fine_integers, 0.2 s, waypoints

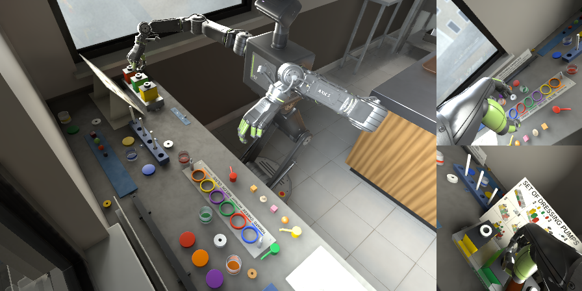R 507 -538 171, 0 0 -100, 91 42 0, 2, tips 18 34 106, 19 57 108, 6 44 63, -10 42 56, -22 41 51. L 425 327 348, -1 0 -100, -100 0 1, 58, tips 15 -11 124, 24 -83 125, 7 -83 125, -10 -40 66, -22 -39 60. Base. Camera 872 785 962, -38 -57 -73, -83 55 1
50698,-53812,17141,16842,26511,-32,168,1772,3397,10609,1855,5711,10784,647,4419,6316,-1023,4193,5634,-2168,4145,5108,42480,32700,34776,22175,-22192,-157,5755,1465,-1059,12426,2414,-8320,12519,667,-8310,12525,-972,-4013,6579,-2156,-3876,5957,0,0,0

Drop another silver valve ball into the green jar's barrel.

51496,-56873,15675,17169,26303,-66,38,1855,3846,10348,1963,5142,10512,649,4427,6318,-1045,4214,5623,-2093,4061,5157,42486,32699,34772,22168,-22186,-144,5776,1484,-1119,12447,2411,-8339,12520,662,-8249,12530,-976,-4005,6581,-2136,-3878,5963,16,-10,-2
